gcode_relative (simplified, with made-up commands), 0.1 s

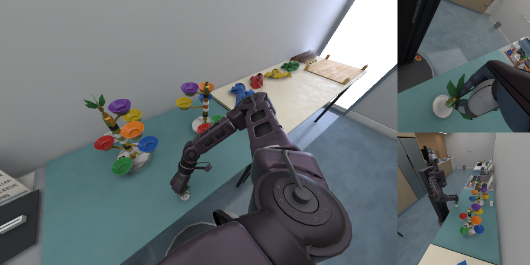R 297 -98 66, -1 0 -100, -38 92 0, 2, tips 12 28 104, 13 48 105, 5 37 57, -8 34 51, -18 34 46. Base. Head -36 49. Camera 114 -48 659, 53 -38 -76, -58 -81 0

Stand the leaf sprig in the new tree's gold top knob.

G91 G1 X0.3 Y0.5 Z3.6 A0.0 B0.0 C0.0 S0.0
